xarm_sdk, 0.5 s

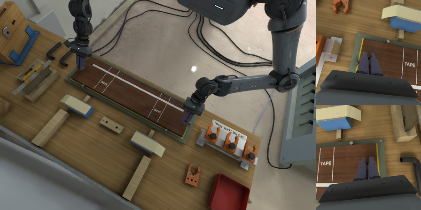R 464 -453 49, 56 10 -82, 19 -98 1, 9. L 415 194 52, 57 6 -82, 10 -99 0, 10. Base. Camera 760 137 812, -41 -13 -90, -52 85 11
right.set_servo_cartesian([464.1, -452.8, 48.8, 179.4, -35.0, 11.2])
right.set_gripper_position(86)
left.set_servo_cartesian([415.5, 194.5, 52.0, -179.9, -34.9, 5.8])
left.set_gripper_position(87)
base.move(0.0, 0.0, 0.0)

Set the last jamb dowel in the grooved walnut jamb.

right.set_servo_cartesian([464.9, -452.9, 50.1, 179.6, -35.2, 36.3])
right.set_gripper_position(79)
left.set_servo_cartesian([415.5, 195.3, 52.2, -180.0, -35.0, 31.2])
left.set_gripper_position(84)
base.move(0.0, 0.2, 0.0)
